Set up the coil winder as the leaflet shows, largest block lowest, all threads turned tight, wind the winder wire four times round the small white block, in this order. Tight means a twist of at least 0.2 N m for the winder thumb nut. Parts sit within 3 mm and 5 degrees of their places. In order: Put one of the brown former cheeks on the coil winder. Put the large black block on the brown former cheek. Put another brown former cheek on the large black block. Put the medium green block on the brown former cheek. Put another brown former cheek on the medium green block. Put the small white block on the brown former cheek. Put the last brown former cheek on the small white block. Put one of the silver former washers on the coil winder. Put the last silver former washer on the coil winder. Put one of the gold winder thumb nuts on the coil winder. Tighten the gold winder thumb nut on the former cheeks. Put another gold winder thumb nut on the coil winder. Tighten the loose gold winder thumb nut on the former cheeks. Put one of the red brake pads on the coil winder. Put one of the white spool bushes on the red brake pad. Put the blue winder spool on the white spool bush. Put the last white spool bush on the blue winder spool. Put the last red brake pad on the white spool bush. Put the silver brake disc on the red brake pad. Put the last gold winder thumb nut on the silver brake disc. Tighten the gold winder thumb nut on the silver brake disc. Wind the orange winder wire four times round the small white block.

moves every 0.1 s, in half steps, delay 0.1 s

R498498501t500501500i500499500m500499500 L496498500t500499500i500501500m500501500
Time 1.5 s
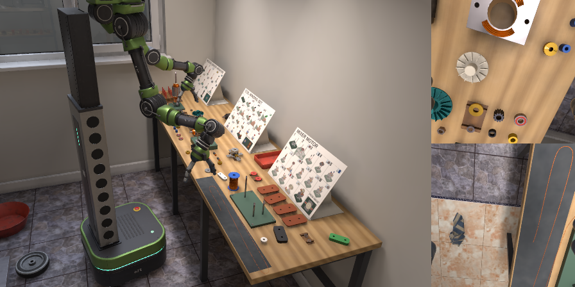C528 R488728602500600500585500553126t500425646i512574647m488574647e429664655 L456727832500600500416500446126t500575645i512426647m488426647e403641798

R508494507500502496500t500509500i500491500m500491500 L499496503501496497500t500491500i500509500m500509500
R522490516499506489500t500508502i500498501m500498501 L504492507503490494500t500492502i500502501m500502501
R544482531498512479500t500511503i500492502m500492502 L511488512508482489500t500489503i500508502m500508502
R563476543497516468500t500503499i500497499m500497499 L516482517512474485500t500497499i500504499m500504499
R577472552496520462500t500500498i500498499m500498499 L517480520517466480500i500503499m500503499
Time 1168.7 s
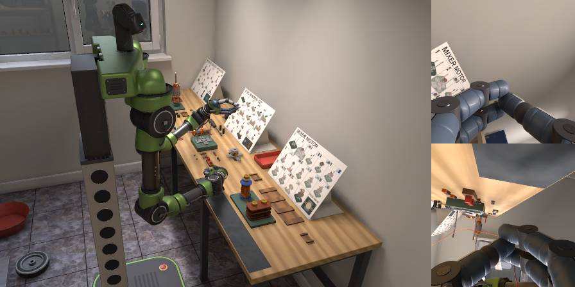C528 R499748645466536587414525456000t500502642i512504645m488504645e444719528 L529675690595482475476406475000t500504643i512497646m488496646e422719648

R516464501504516478500 L445440533476540506500
R519456501501508477500 L447440532474538507500
R522448500500500478500 L450440529477536508500
R522446500498496479500 L450442526478536509500
R520444496496494480500 L454446520480534508500
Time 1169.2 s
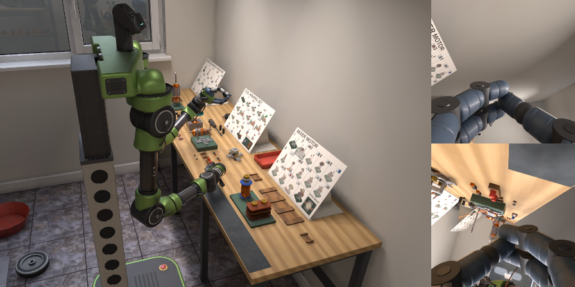C528 R503742646482539590415540466000t500502642i512504645m488504645e441719524 L518663697586480453476403498000t500504643i512497646m488496646e426717657

R520444494497494481500 L456450516480534508500
R520444492495492482500 L463458511482530509500
R521444489495492482500 L467462510484528508500m500501500
R521444489496492484500 L472470508488522507500
R522444486496492484500 L478474505489518506500
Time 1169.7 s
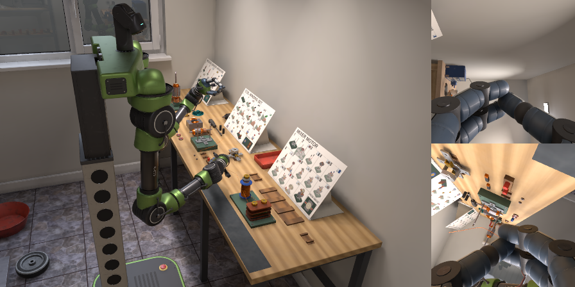C528 R507731645483544588422549461000t500502642i512504645m488504645e443719527 L510654700575478437484402515000t500504643i512497646m488496646e429714664

R523446483497494486500 L483480502491514505500
R524448481497494486500 L487484500493514504500m500501499
R524450481497494486500 L489488497493514504500
R525450478495492487500 L491490496493514504500
R525452475495492487500 L493492495494512505500
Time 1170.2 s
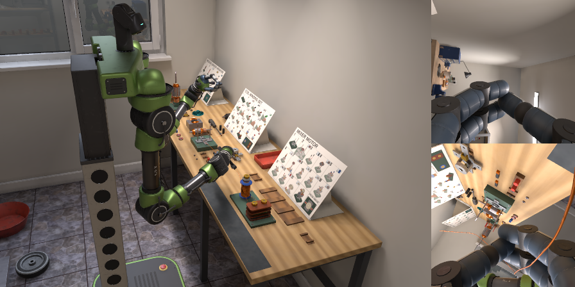C528 R512720642484548586430556456000t500502642i512504645m488504645e445720530 L506650701568476431490403523000t500504643i512497646m488497646e430713667

R525454471494492489500 L493492495496510505500
R526456468495492491500 L493492495495508503500
R527456465494494492500 L493492495495508503500
R526460464495494494500 L495492494495508503500
R526460464495494494500 L495492494495508503500
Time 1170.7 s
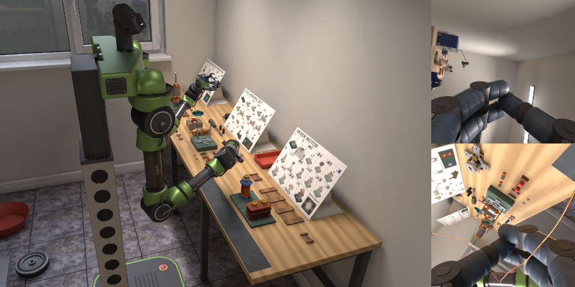C528 R518712637483552584437559450000t500502642i512504645m488504645e449720533 L505648701563475427494404528000t500504643i512497646m488497646e430713668

R523466466495494494500
R519472472495494496500 L495494496496504502500
R512482480
hold
hold
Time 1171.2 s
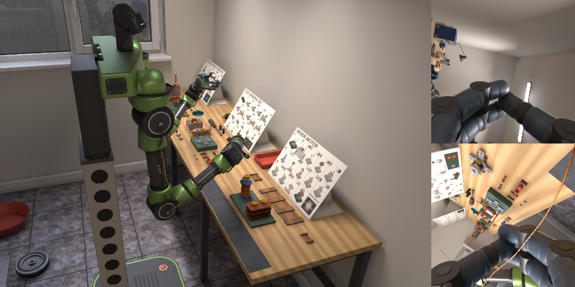C528 R522705631482556581441560446000t500502642i512504645m488504645e453720536 L504647700561474425497405531000t500504643i512497646m488497646e430713668

hold
hold
hold
hold
hold
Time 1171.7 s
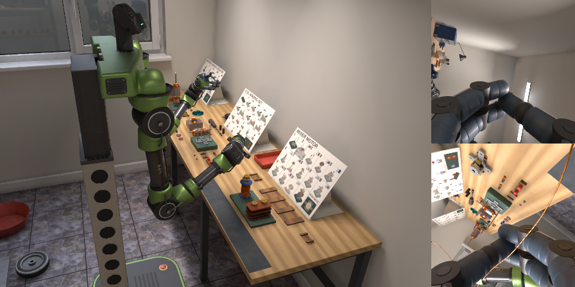C528 R522705630482556581441560446000t500502642i512504645m488504645e454720536 L504647700561474425497405531000t500504643i512497646m488497646e430713668

hold
hold
hold
hold
hold
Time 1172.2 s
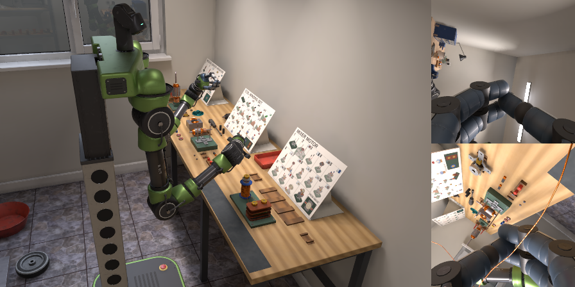C528 R523705630482556581441560446000t500502642i512504645m488504645e454720536 L504647700561474425497405531000t500504643i512497646m488497646e430713668

hold
hold
hold
hold
hold
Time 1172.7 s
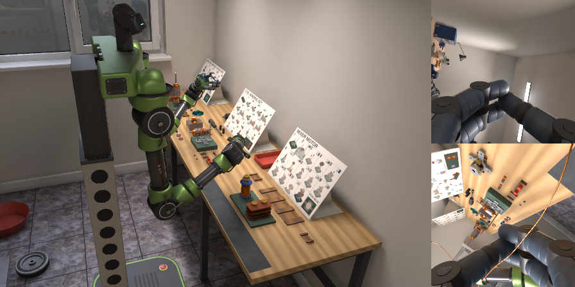C528 R523705630482556581441560446000t500502642i512504645m488504645e454720536 L504647700561474425497405531000t500504643i512497646m488497646e430713668

hold
hold
hold
hold
hold
hold
hold
hold
hold
hold
hold
hold
hold
hold
hold
hold
hold
hold
hold
hold
hold
hold
hold
Li500501500
hold
Li500501499
hold
Li500501499
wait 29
L496516488505498502500t500503501i500499500m500499500
L495536478510494502500t500517503i500485502m500485502
L492556468515488503500t500529503i500468502m500469502
L492566463518486504500t500538501i500464501m500465501
L490570460520486503500t500529500
L492570459520486503500t500518499i500482498m500482498
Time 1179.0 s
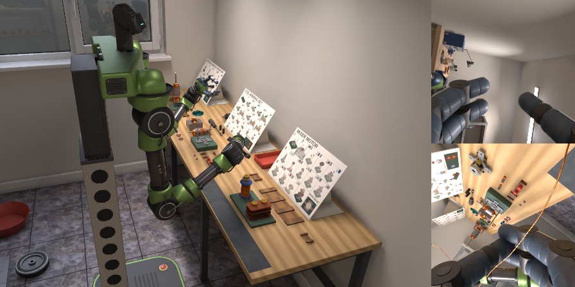C528 R523705630482556581441560445000t500502642i512504645m488504645e454720536 L504655697565480427497403524040t500530646i512472649m488473648e427715664

L494572458520486503500
L496572457519486506500m500494499
L499570455516488505500
L503568453514488506500t500499500
L506566452514490506500t500499500
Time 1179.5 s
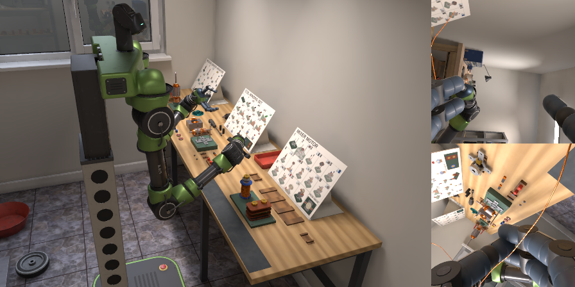C528 R523705630482556581441560446000t500502642i512504645m488504645e454720536 L503670689573491432498401511076t500547645i512455647m488455647e421718653

L510566450514490506500
L510564450514492506500
L512564449514492506500
L519558445514492506500
L527550443512492505500
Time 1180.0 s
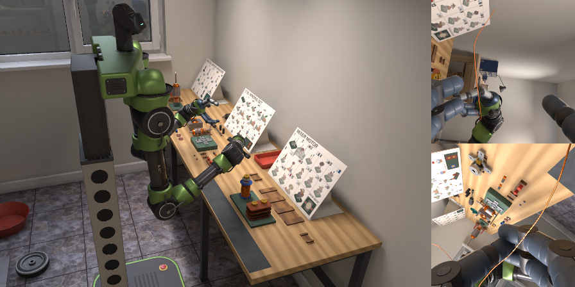C528 R523705630482556581441560446000t500502642i512504645m488504645e454720536 L505684679577500437502400502075t500547645i512454647m488455647e416720643

L540538443
L549526447
L552514452
L545506461
L529502473
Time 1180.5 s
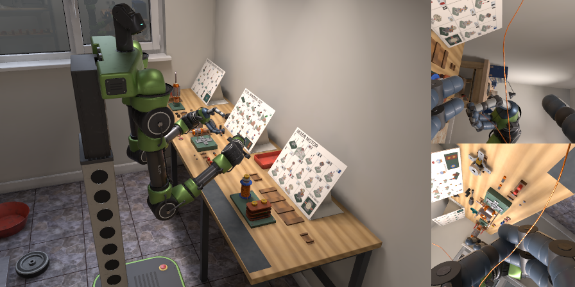C528 R523705630482556581441560446000t500502642i512504645m488504645e454720536 L513692669579505439504400497075t500547645i512454647m488455647e413720638

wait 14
L499498498
hold
hold
hold
hold
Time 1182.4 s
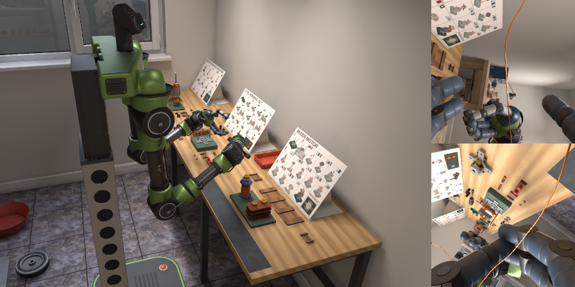C528 R523705630482556581441560446000t500502642i512504645m488504645e454720536 L517692665579505439504400497075t500547645i512454647m488455647e413720638

hold
hold
hold
L509498491t500493500i500507500m500507500
L519498481t500488500i500512500m500512500
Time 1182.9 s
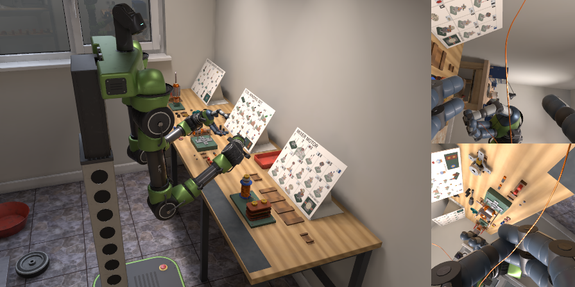C528 R523705630482556581441560446000t500502642i512504645m488504645e454720536 L517692665579505439504400497075t500547645i512454647m488455647e413720638

L531498473t500493500i500507500m500507500
L534498471t500493500i500505500m500505500
L534496471t500497500i500503500m500503500
L529496473t500494499i500505499m500505499
L519496481t500486497i500512498m500512498
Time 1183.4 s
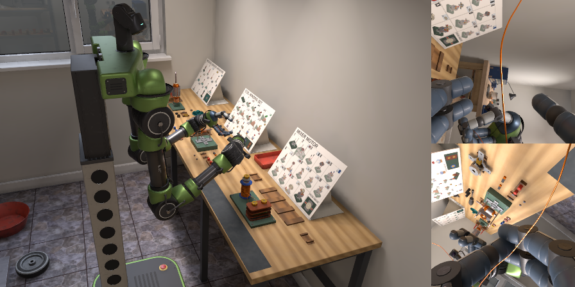C528 R523705630482556581441560446000t500502642i512504645m488504645e454720536 L523692661579505439504400497055t500536645i512464647m488464647e414720639

Lt500497500i500502500m500502500
Lt500503501
hold
hold
hold
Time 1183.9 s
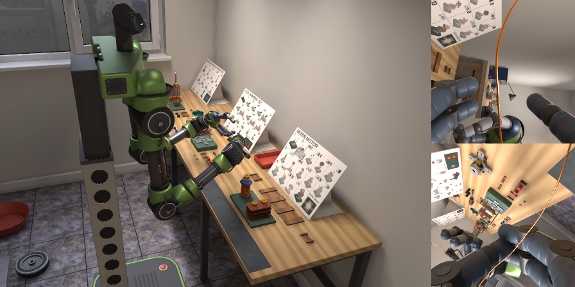C528 R523705630482556581441560446000t500502642i512504645m488504645e454720536 L526691659579505439504400497047t500532645i512468646m488468646e414720639

Lm500499500
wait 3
Lt500495500i500505500m500505500
hold
Lt500495500m500505500
Lt500495500i500505500m500505500
Lt500495500i500505500m500505500
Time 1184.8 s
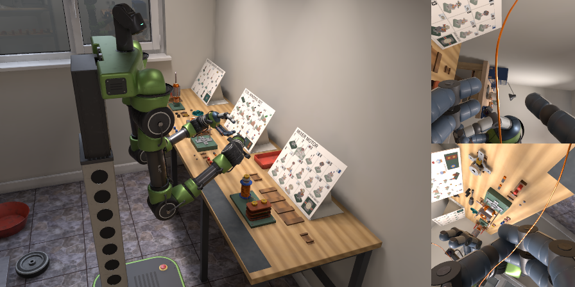C528 R523705630482556581441560446000t500502642i512504645m488504645e454720536 L525691659579505439504400497041t500530646i512472646m488472647e414720639

Lt500495500i500505500m500505500
Lt500495500i500505500m500505500
Lt500495500i500505500m500505500
Lt500495500i500505500m500505500
Lt500495500i500505500m500505500
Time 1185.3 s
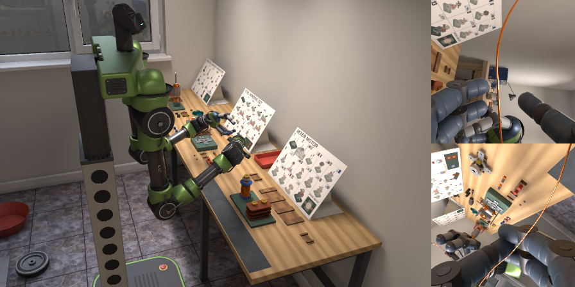C528 R523705630482556581441560446000t500502642i512504645m488504645e454720536 L525691659579505439504400497027t500522646i512478646m488478646e414720639

Lt500495500i500505500m500505500
Lt500495500i500505500m500505500
Lt500495500i500505500m500505500
Lt500495500i500505500m500505500
Lt500495500i500505500m500505500
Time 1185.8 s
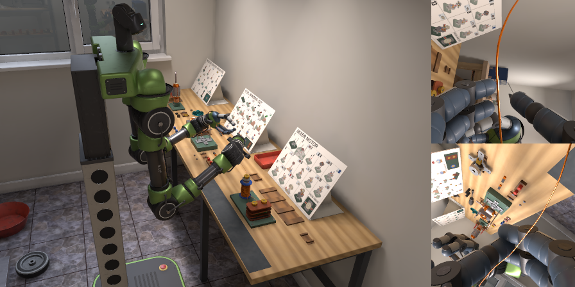C528 R523705630482556581441560446000t500502642i512504645m488504645e454720536 L525691659579505439504400497013t500515646i512485646m488485647e414720639

Lt500495500i500505500m500505500
Lt500495500i500505500m500505500
Lt500495500i500505500m500505500
Lt500496500i500505500m500505500
Lt500494497i500504498m500505498
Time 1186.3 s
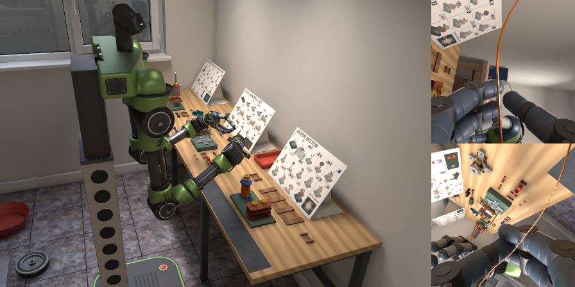C528 R523705630482556581441560446000t500502642i512504645m488504645e454720536 L525691659579505439504400497000t500508646i512492647m488492647e414720639

Lt500487493i500510495m500510495
Lt500480488i500516492m500516492
Lt500486493i500511495m500511495
Lt500494497i500505498m500505498
Lt500500501i500500501m500500501
Lt500501501i500499501m500499501
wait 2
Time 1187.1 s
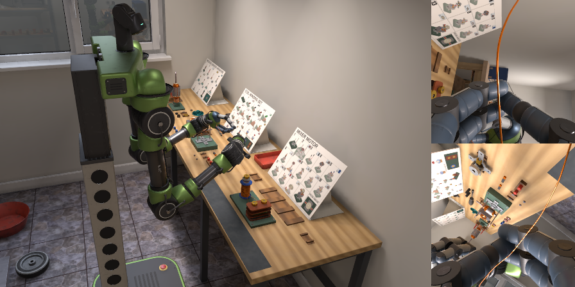C528 R523705630482556581441560446000t500502642i512504645m488504645e454720536 L525691659579505439504400497000t500504645i512495646m488495646e414720639

Lm500501499
hold
hold
Li500501499
hold
Lt500498499i500502499m500502499
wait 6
Lt500499500i500501500m500501500
hold
hold
R498502496498500501500 L497486495495502498500
R497504495 L499470489488506495500
R497508490497498504500 L497450481480510492500
R498512488497498506500 L499438476473514492500
R500514487496498509500 L497430472470516491500t500498499i500502499m500502499
R502516486496498509500 L499428471468516490500t500491495i500508496m500508496
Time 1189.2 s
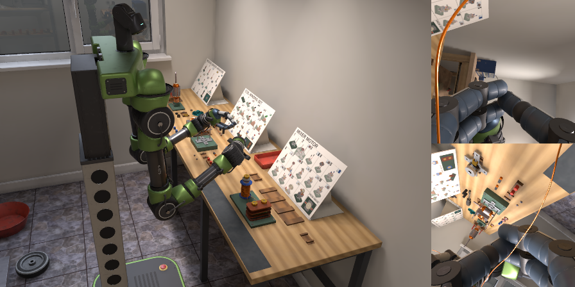C528 R522707629480557580440557444000t500502642i512504645m488504645e454720536 L525684656576495435501400508000t500504645i512495646m488495646e415720640

R503516485494496510500 L499426469468518490500t500483490i500514493m500514493
R507516483493496508500 L499428469466518491500t500480488i500517491m500517491
R511518478493496508500 L500428466467520493500
R513520477493496508500 L502428465467522493500i500515492m500515492
R515520476491496509500 L503428462467522493500
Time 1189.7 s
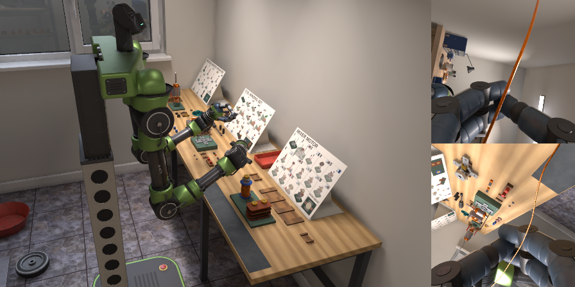C528 R524710625474558577438551440000t500502642i512504645m488504645e455720537 L525669650566475429498405531000t500500643i512498645m488498645e417720640

R517522476491496509500 L505430461466522495500
R518522475491496509500 L505432459466522495500
R517524476493496508500 L505432459467522497500
R515522476492496506500t500511493i500487494m500488494 L504438464470520498500
R510518481494496505500t500505497i500492497m500493497 L502450470477516499500
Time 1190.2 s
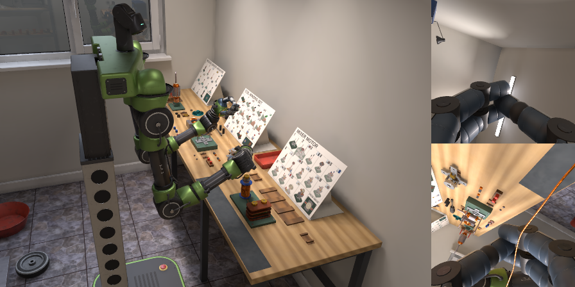C528 R527715620468561573437544436000t500502642i512504645m488504645e459719538 L526654642554457428501415552000t500500643i512498645m488498645e420719641

R506512486t500499500i500497499m500498499 L501468481484510499500
Rt500496501i500501500m500501500
Rt500497501m500501500
Rm500501500
Rt500498500
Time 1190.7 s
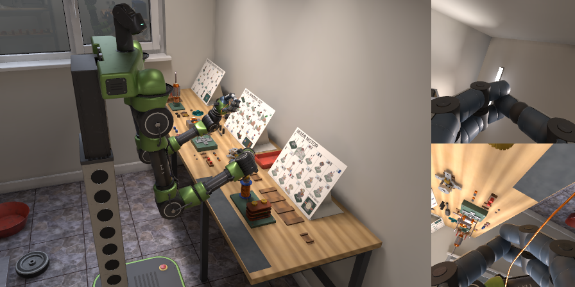C528 R528717618466562571437541434000t500498643i512505646m488506646e460719538 L527649639549450429504420560000t500500643i512498645m488498645e421719641

hold
hold
hold
L496498500
Rt500499501
hold
hold
hold
hold
hold
Rm500499500
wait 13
R505496506 L501498497502500499500
R514494513501500502500 L503496496504500498500
R524492524502500504500 L508492494505498497500
R531492529 L511490490505498497500
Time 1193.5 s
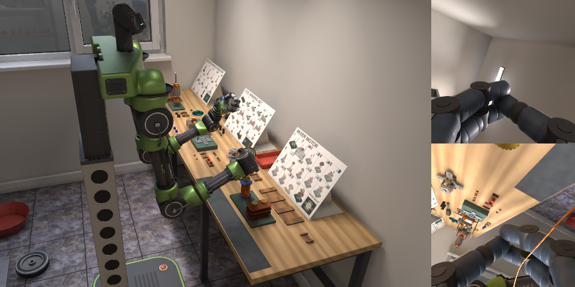C528 R530717619466561571436541434000t500497643i512505646m488505646e461719538 L527649639549450429504419559000t500500643i512498645m488498645e422719641

R536492531502500504500 L513488486507498496500
R538498530503502505500 L518486482507498496500
R539506527505502509500t500509496i500494497m500493497 L522486477508498494500
R539514522505504513500t500517491i500488494m500487494 L526486473508498494500
R539524518508506519500t500520489i500484492m500484492 L529486469507498492500
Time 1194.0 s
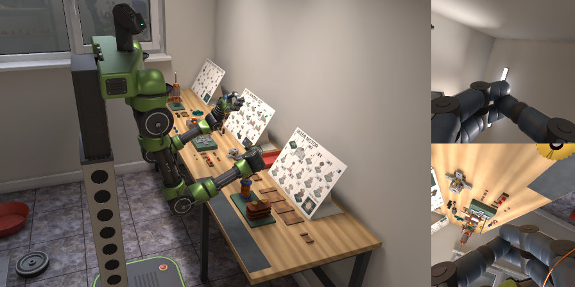C528 R537717626463558573434539435000t500499643i512505645m488505646e469717542 L531647636549452427500416555000t500500643i512498645m488498645e426719642

R537530514508508520500 L531488468507496492500
R535534515507506521500 L532494467508498494500
R533532519506504520500 L533500472511498494500
R531532524503504519500 L533510476512498496500
R528532528502502517500 L533516481512498498500
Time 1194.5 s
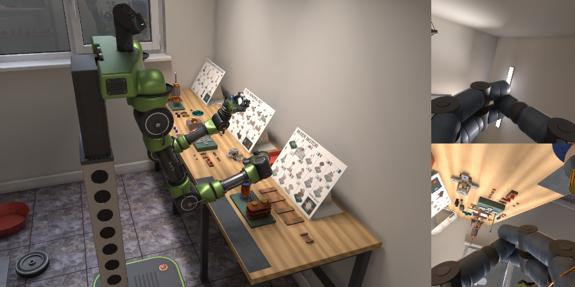C528 R545723629458549576427532439000t500502642i512504645m488504645e476716544 L538645629548454425496414550000t500500643i512498645m488498645e433717643

R527532529499502516500 L532522483512498498500
R525532530499502516500 L530526484512500501500
R521534527497504515500 L528530485512500501500
R520538526495504512500 L527532486513500502500
R516542521492504511500 L524532485510500502500
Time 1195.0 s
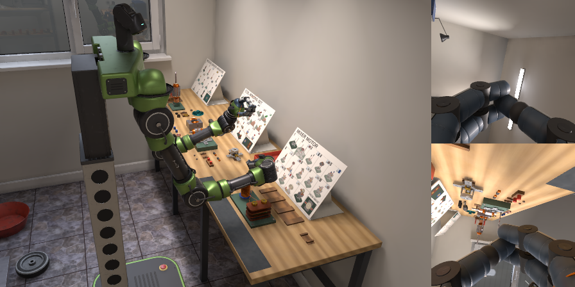C528 R550730635454544577423523441000t500502642i512504645m488504645e482713548 L544651626548460422495410543000t500500643i512498645m488498645e438716643

R515542519491504509500 L521534484511500503500
R511546517491502509500 L521534484511500503500
R510544515491502509500 L519532485511500503500
R509540513493502508500 L516530487510500502500
R507534510494504505500 L512524489
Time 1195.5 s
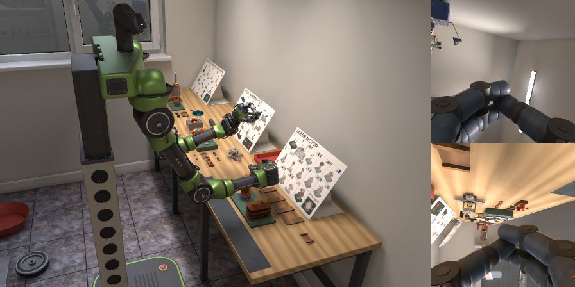C528 R554739639452545575421514441000t500502642i512504645m488504645e487710551 L549658623549467419496407536000t500500643i512498645m488498645e441715644

R503522505 L507516492
L502506495503500501500
R498502501498500501500
hold
hold
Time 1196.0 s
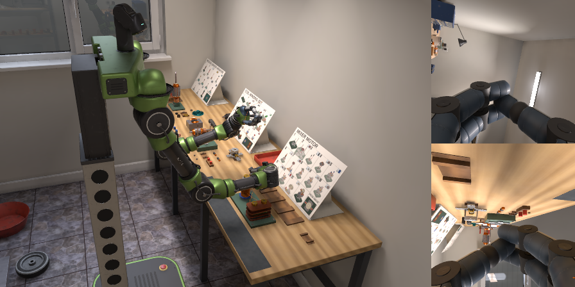C528 R554742640452545575419511442000t500502642i512504645m488504645e489709552 L551661622549469418497406534000t500500643i512498645m488498645e442715644

L498500501
hold
hold
hold
hold
L497498499
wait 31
R502504499 L501504497501500502500
R507510501500502500500 L504510495
R513516502498502501500 L509516495502502504500
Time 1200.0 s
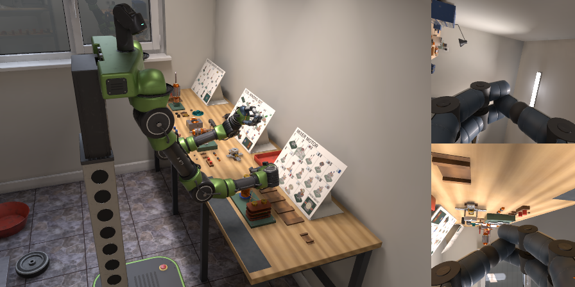C528 R555743640452545575420511442000t500502642i512504645m488504645e489709552 L551661622549469418497406534000t500500643i512498645m488498645e442715644

R517522502 L512522493503502505500
R520524503496502502500 L514524493505502506500
R520526503 L515526490505502506500
R520526503496504502500 L515526490505502506500
R520524503 L515524490503502505500
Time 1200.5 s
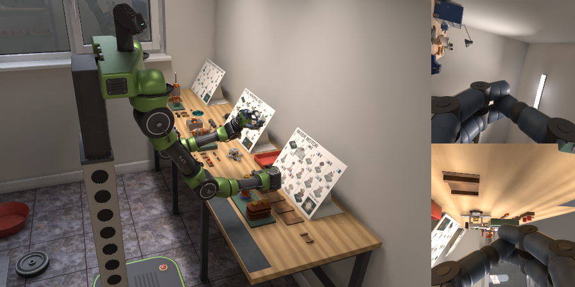C528 R559748641452546575419509443000t500502642i512504645m488504645e493707553 L554666620549473417501405531000t500500643i512498645m488498645e443714644

R520526503496504502500 L514526493503502505500
R518524504 L514524493504502507500
R516522505496502502500 L512522493505502506500
R514518504498502501500 L510518493
R510510502 L506512495
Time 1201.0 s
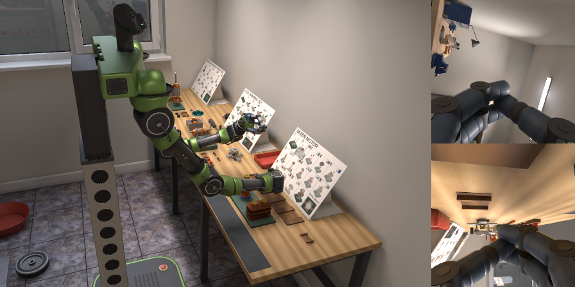C528 R563753641453547575417507444000t500502642i512504645m488504645e498704555 L557671619549477416505404529000t500500643i512498645m488498645e445714644

hold
R500500500
hold
hold
hold
hold
